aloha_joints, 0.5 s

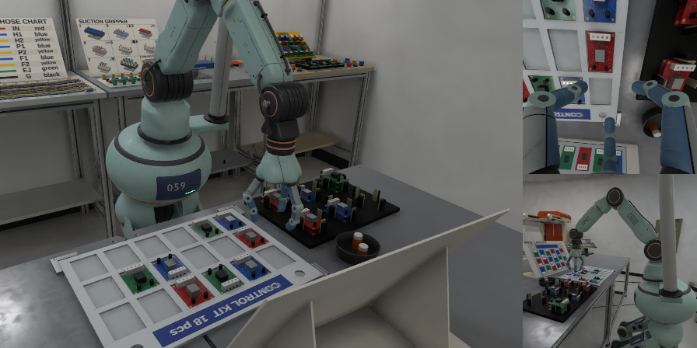R joints -2 26 99 -1 44 -62, 488 20 78, 1 0 -100, 42 91 0, 73, tips 0 -45 147, 38 22 146, -39 22 147. Torso joints 187. Base. Camera 1119 -484 528, -74 54 -40, 57 82 5
[-0.041, 0.453, 1.721, -0.015, 0.774, -1.089, 0.51, 0.000, -0.045, 0.147, 0.038, 0.022, 0.146, -0.039, 0.022, 0.147, 0.187, 0.000, 0.000, 0.000]

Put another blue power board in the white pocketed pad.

[-0.323, 0.449, 1.742, -0.084, 0.766, -0.737, 0.52, 0.000, -0.044, 0.147, 0.038, 0.022, 0.146, -0.039, 0.023, 0.147, 0.187, 0.000, 0.000, 0.000]
